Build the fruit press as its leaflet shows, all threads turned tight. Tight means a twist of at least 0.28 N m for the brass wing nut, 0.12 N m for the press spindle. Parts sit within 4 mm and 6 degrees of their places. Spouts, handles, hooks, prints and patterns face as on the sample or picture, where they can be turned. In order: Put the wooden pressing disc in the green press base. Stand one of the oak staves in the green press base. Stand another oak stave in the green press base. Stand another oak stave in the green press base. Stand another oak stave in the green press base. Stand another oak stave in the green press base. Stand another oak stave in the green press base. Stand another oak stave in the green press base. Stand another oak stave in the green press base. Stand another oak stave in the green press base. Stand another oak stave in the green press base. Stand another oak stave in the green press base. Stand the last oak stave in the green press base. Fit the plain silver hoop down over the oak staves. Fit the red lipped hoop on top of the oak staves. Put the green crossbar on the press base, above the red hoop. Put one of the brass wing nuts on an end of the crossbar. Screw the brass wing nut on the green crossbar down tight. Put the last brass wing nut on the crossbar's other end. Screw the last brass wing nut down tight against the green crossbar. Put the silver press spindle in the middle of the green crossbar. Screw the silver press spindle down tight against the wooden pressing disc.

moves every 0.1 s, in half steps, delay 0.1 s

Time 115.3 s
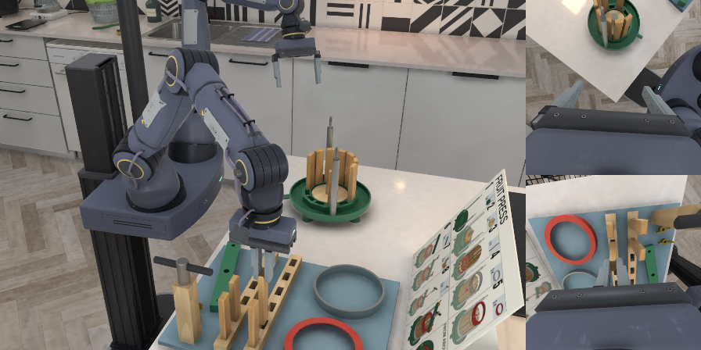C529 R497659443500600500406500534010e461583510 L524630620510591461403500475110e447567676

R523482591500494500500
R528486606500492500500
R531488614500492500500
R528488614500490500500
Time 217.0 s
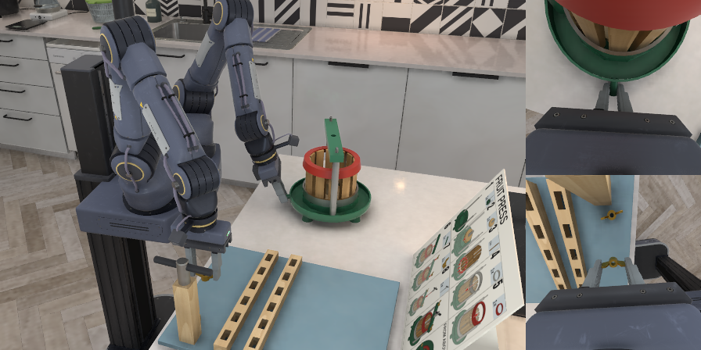C529 R467677469500600500403500526041e430568514 L511690560537593498496500400013e477577611

R559460593500448500500
R558462591500444500500
R558462594500442500500
R559460595500442500500
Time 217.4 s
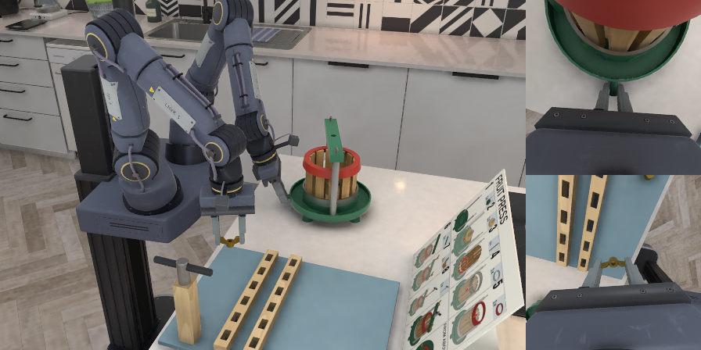C529 R480670487500600499401500490041e423566518 L511690560537593498496500400013e477577611

R561460594500442500500
R558460591501442501500
R556462592501442501500
R556462592501444499500
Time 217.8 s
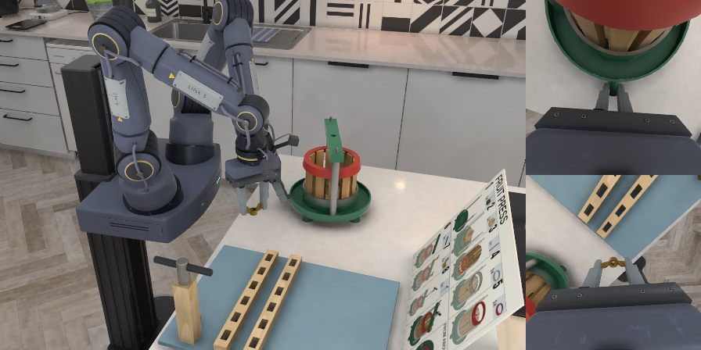C529 R492662506500600499413499450041e424566520 L511690560537593498496500400013e477577611

R559462593501442499500
R558462591500442500500
R558462594500442500500
R558460594500444500500
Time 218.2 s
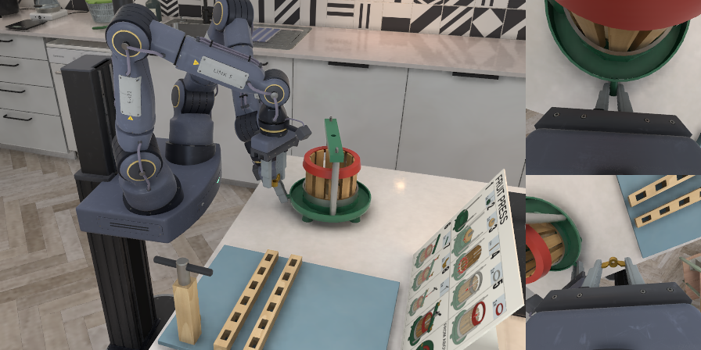C529 R504654525500600500441500419041e431566523 L511690560537593498496500400013e477577611

R559460593501442499500
R558462591501442499500e552506539
R558462591500442500500
R556462592500444500500
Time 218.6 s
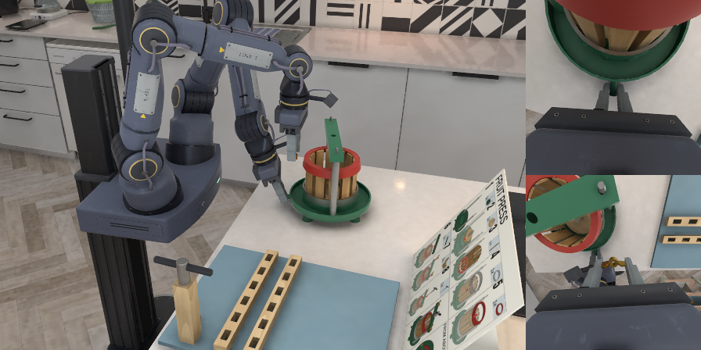C529 R517646544500600500479500402041e441566530 L511690560537593498496500400013e477577611

R558462591500444500500
R558462591500444500500
R558462591500446500500
R556462590501456499500
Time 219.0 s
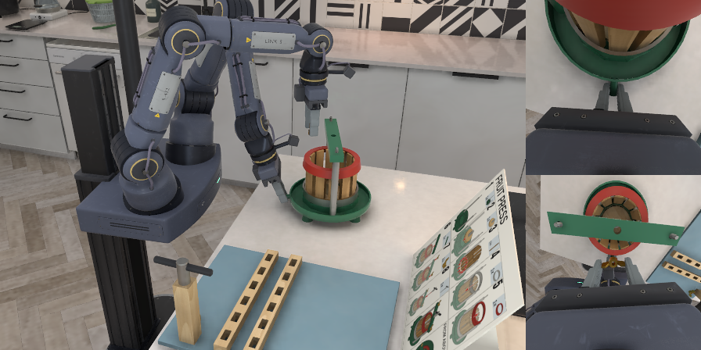C529 R529638562499600500520500402041e453570539 L511690560537593498496500400013e477577611

R554466587500468497500
R547468577500480497500
R535476561
R523488536500498500500
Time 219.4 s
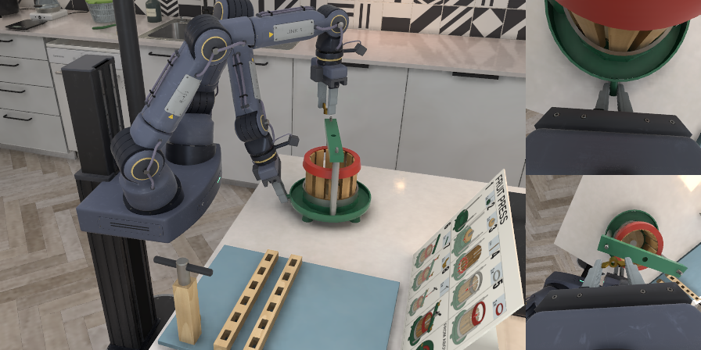C529 R540632579500600500540500408041e466577549 L511690560537593498496500400013e477577611

R511500520
R503502509
hold
R499500501
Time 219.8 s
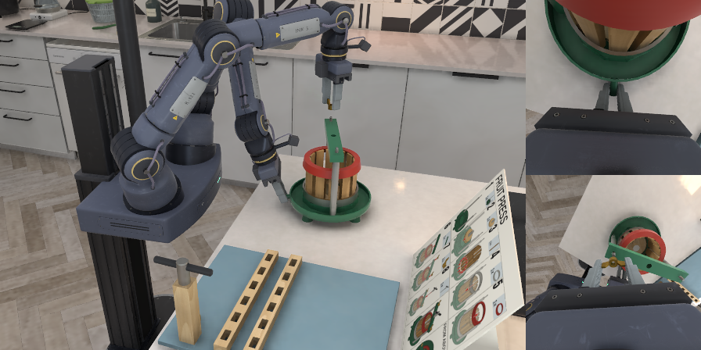C529 R543631583500600500540500408041e470580554 L511690560537593498496500400013e477577611

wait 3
R497498500
R496500498
hold
hold
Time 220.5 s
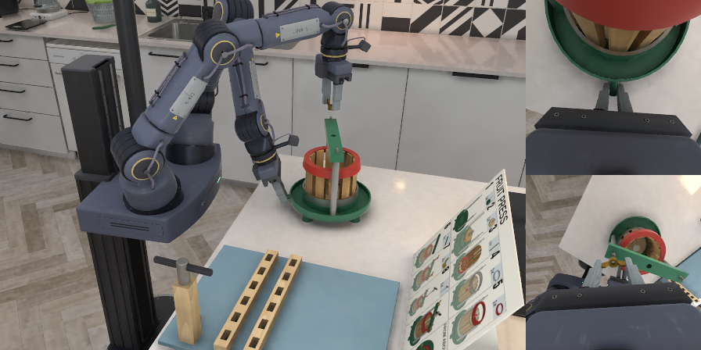C529 R542632582500600500540500408041e470580553 L511690560537593498496500400013e477577611

hold
R499502501
R499508501
R499516501
R499520501
R499520501
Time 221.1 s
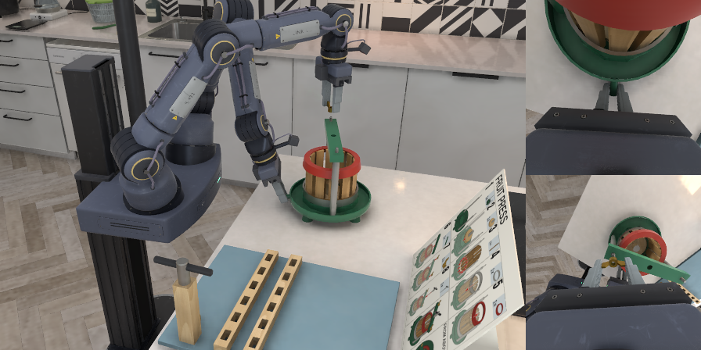C529 R543634582500600500540500408041e470580553 L511690560537593498496500400013e477577611

R499518501
R499514501
R499512501
R499510501
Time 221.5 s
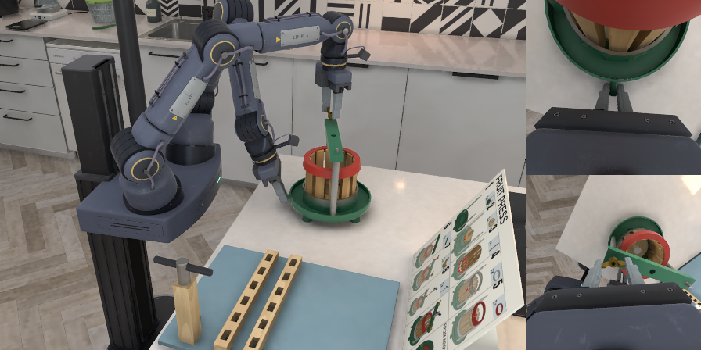C529 R543638582500600500540500408041e470580553 L511690560537593498496500400013e477577611

R499508501500504500500
R499504501501518499500
R499504501500536500500
R499504501500552500500
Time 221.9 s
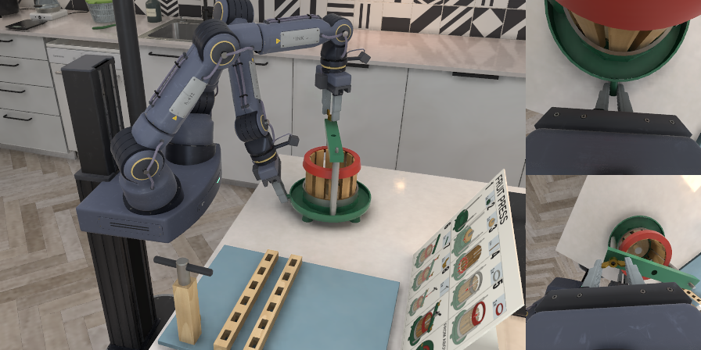C529 R543639582500600500535500406041e470580553 L511690560537593498496500400013e477577611

R499504501500562500500
R499504501500568500500
R499504501500570500500
R499504501500570500500
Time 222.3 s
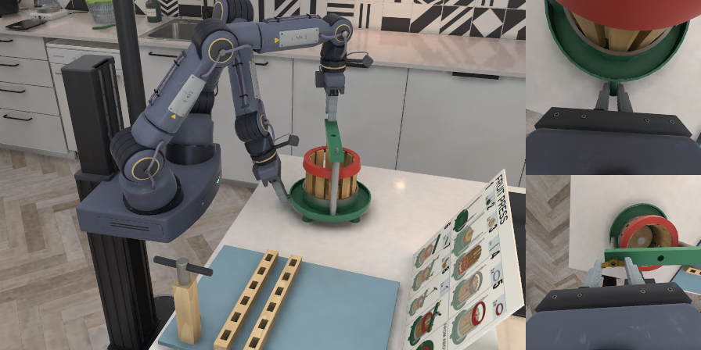C529 R543639583500600500496500400041e469580555 L511690560537593498496500400013e477577611

R499504501500568500500
R499504501500560500500
R499504501500550500500
R499504501500530500500
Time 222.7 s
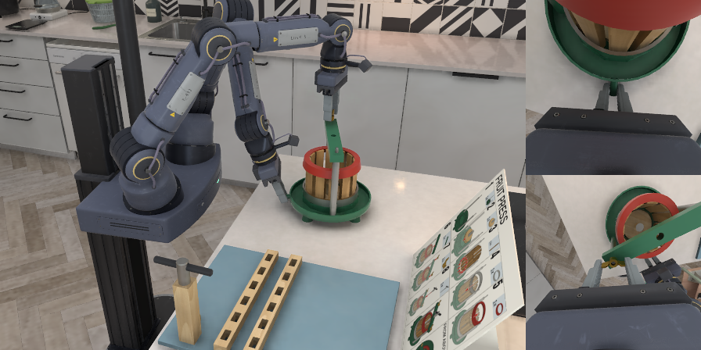C529 R543639583500600500452500412041e468580557 L511690560537593498496500400013e477577611

hold
hold
R499504501500502500510
R499504501500502500506
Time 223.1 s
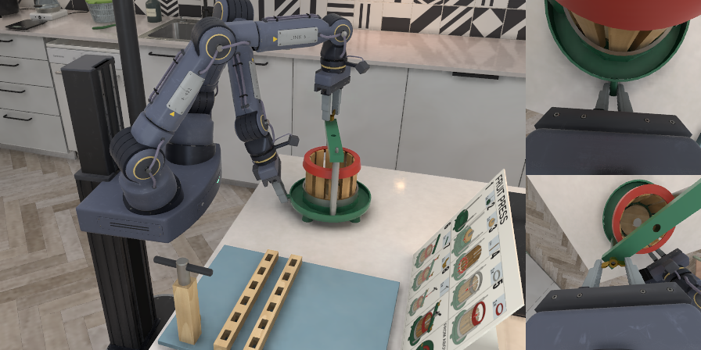C529 R543639583500600500441500419041e468580558 L511690560537593498496500400013e477577611

hold
hold
hold
hold
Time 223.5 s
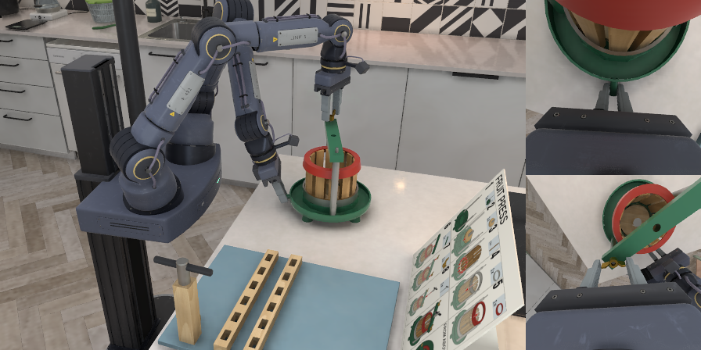C529 R543640583500600500440500420047e468580558 L511690560537593498496500400013e477577611

R496496501501494499500
R496494501501464499500
R499490501499432499500
R499488501499416499500
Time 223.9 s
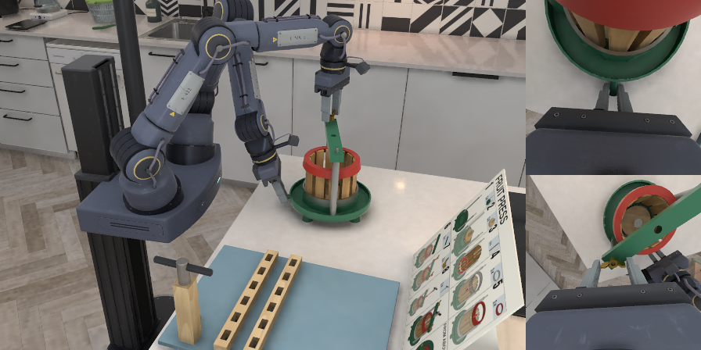C529 R543639583500600501448501415047e468579557 L511690560537593498496499400013e477577611

R499488501500414500500
R497488500499410501500
R499490501499412501500
R499490501500410500500
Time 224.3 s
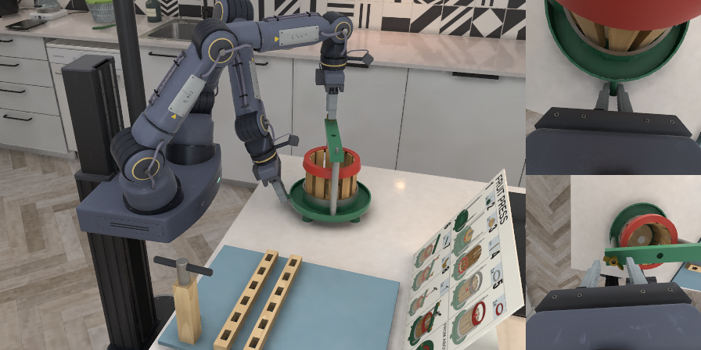C529 R543637583500600500506500400047e469580554 L511690560537593498496499400013e477576611

R497490500500412500500
R497488500499410499500
R500488503499416499500
R510492505500444500500
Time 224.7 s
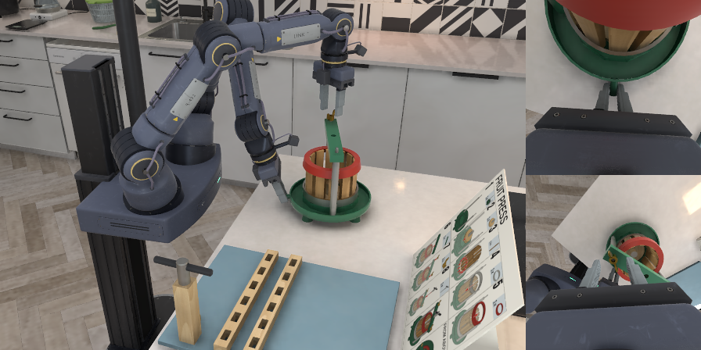C529 R543635582500600500565500424047e471580551 L511690560537593498496499400013e477576611

R524496505500474500500
R534500512500488500500
R535500517500488500500
R538500506500486500500
